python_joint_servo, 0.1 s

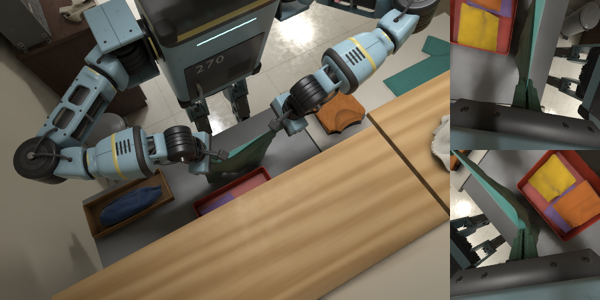R joints 97 61 -92 136 87 -68 15, 319 -167 248, 3 34 -94, 87 -47 -15, 2. L joints 116 29 -110 121 105 -59 -5, 322 48 254, -16 -24 -96, -99 1 16, 2. Torso joints 500. Base. Camera 610 -234 1045, -35 13 -93, 47 88 -6
right.servo_j([1.685, 1.059, -1.609, 2.375, 1.513, -1.180, 0.259])
right.gripper.move(0.002)
left.servo_j([2.021, 0.511, -1.926, 2.106, 1.829, -1.033, -0.096])
left.gripper.move(0.002)
torso.move(0.500)
base.move(0.000, 0.000, 0.000)

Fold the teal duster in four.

right.servo_j([1.659, 1.070, -1.618, 2.378, 1.516, -1.164, 0.249])
right.gripper.move(0.003)
left.servo_j([1.991, 0.511, -1.929, 2.100, 1.848, -1.033, -0.109])
left.gripper.move(0.003)
